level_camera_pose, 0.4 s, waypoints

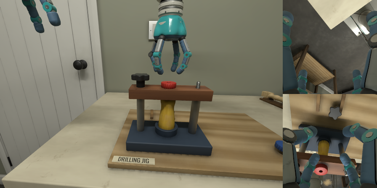R 73 38 361, 1 100 0, 76 -1 -64, 56, tips 0 -35 123, 35 0 123, 0 34 123, -35 0 123. L -213 -55 226, 0 100 0, 100 0 5, 126, tips 0 73 123, 73 0 123, 0 -73 123, -73 0 123. Base. Camera 215, 0 30 96, 100 0 0
R518509340501600500576499436056t500500500i500500500m500500500r500500500 L447486307500600500600500505126t500500500i500500500m500500500r500500500 B500500500

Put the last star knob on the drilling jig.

R522535345501600500596499473056t500501500
